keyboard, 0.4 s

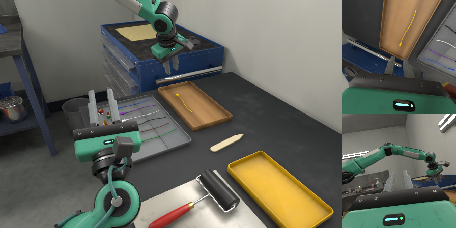R -136 235 395, -27 -48 83, 94 5 33, 24. L 8 348 795, 12 93 34, -79 30 -54, 24. Camera 483, 1 57 82, 100 -2 0

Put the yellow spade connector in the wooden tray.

esc
